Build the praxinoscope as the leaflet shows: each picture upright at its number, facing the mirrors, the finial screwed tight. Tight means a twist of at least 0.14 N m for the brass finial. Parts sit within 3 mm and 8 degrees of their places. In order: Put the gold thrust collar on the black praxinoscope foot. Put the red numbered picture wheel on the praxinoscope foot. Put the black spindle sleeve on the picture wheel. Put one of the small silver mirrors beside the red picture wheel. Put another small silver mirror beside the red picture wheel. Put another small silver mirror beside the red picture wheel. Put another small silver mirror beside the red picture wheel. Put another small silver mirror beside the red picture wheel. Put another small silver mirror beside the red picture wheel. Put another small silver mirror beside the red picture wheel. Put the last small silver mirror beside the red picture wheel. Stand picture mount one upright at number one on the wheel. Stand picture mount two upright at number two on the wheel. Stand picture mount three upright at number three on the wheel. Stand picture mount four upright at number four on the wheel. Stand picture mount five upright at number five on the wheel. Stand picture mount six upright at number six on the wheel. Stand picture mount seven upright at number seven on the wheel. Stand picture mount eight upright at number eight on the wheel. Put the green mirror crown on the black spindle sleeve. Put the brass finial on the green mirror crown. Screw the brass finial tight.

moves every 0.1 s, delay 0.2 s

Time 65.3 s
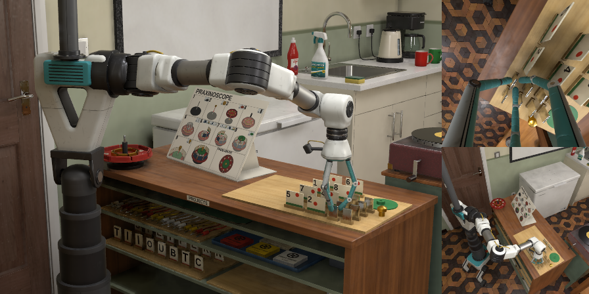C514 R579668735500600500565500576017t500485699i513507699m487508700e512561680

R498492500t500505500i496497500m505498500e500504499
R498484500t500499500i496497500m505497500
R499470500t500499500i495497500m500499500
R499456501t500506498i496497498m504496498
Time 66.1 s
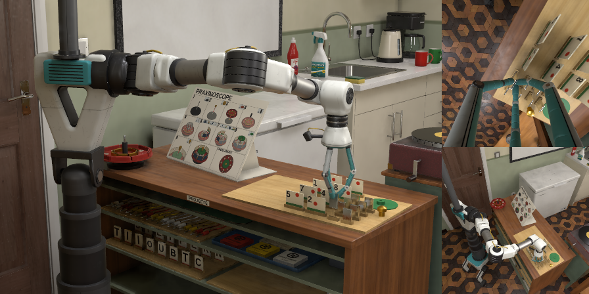C514 R579657735500600500565500576002t500491699i505504699m495504699e509559677

R457477560500467501500m514490493
R452488567500464500500
R449494569500462500500e522507524
R448496569500462500500e525510528
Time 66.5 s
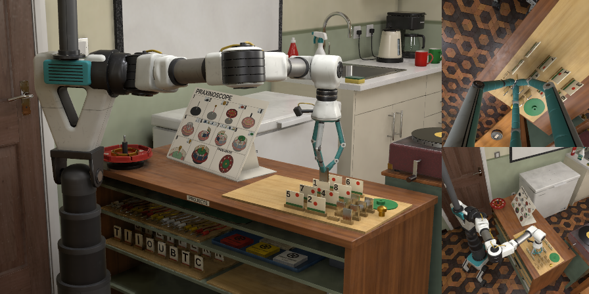C514 R571642746500600500546500589000t500492699i504504699m496504699e509558678

R447497569500461500500e527512532
R445497568500461501500e529512538
R444497568500461501500e530514542
R444497566500461501500
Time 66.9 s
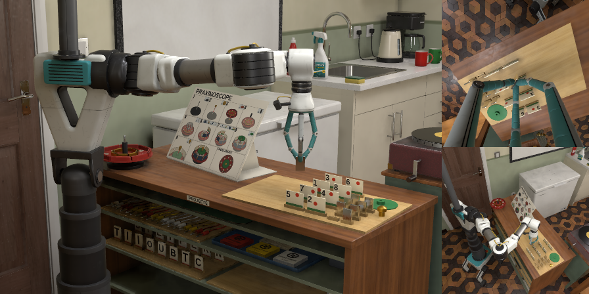C514 R555640768501600500507500600000t500492699i504504699m496504699e516560685

R443497566501461500500
R442497565501461500500
R441497564501461500500
R440497563500461501500
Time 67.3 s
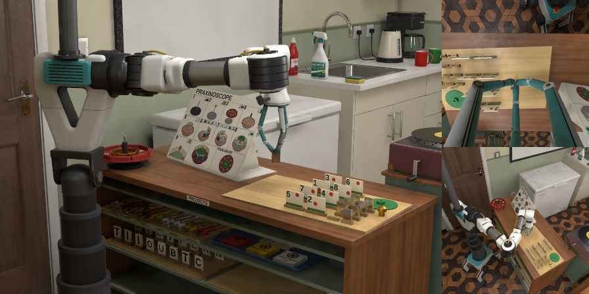C514 R539640790500600499464501593000t500492699i504504699m496504699e526564699

R439497562500461501500
R438498561500461501500
R438497560501461500500
R437497559501461500500e504519582
